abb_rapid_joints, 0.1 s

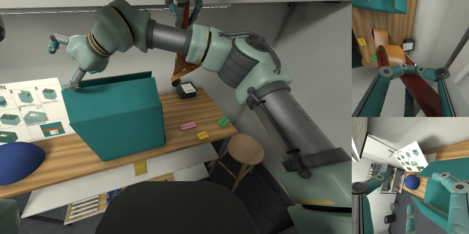R joints 105 -6 -80 79 -104 48 4, 486 319 1201, 21 85 -49, -12 -47 -87, 104, tips 0 -61 147, 52 30 147, -52 30 147. L joints 140 0 -116 60 -89 90 79, 607 -20 1300, 57 -3 -82, 52 79 34, 14, tips 0 14 143, 7 7 137, -17 -13 146. Torso joints 336. Base. Head 0 45. Camera 109 1 1373, 71 0 -71, 0 -100 0
T_ROB_R: MoveAbsJ [105.1,-5.7,-79.9,78.7,-104.0,48.4,3.5], vmax, fine, tool0;
T_ROB_R: g_MoveTo 104.4;
T_ROB_R: Set_thumb [0.0,-60.7,146.8];
T_ROB_R: Set_index [51.9,30.0,146.8];
T_ROB_R: Set_middle [-51.9,29.9,147.0];
T_ROB_L: MoveAbsJ [140.3,0.0,-115.7,60.3,-89.0,89.5,78.7], vmax, fine, tool0;
T_ROB_L: g_MoveTo 13.8;
T_ROB_L: Set_thumb [0.0,13.6,142.9];
T_ROB_L: Set_index [7.1,7.0,136.9];
T_ROB_L: Set_middle [-16.6,-13.1,145.8];
Set_torso [336.2];
Set_base [0.0,0.0,0.0];
Set_head [0.0,44.8];

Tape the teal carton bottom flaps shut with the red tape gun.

T_ROB_R: MoveAbsJ [104.9,-6.4,-79.6,77.1,-102.8,48.6,1.5], vmax, fine, tool0;
T_ROB_R: g_MoveTo 113.5;
T_ROB_R: Set_thumb [0.0,-65.7,146.8];
T_ROB_R: Set_index [56.9,33.0,146.8];
T_ROB_R: Set_middle [-56.9,32.9,147.0];
T_ROB_L: MoveAbsJ [140.4,0.1,-115.6,60.2,-88.9,89.6,78.7], vmax, fine, tool0;
T_ROB_L: g_MoveTo 17.1;
T_ROB_L: Set_thumb [1.0,-4.4,133.0];
T_ROB_L: Set_index [-17.4,5.0,119.4];
T_ROB_L: Set_middle [13.5,22.7,107.8];
Set_head [0.1,44.8];
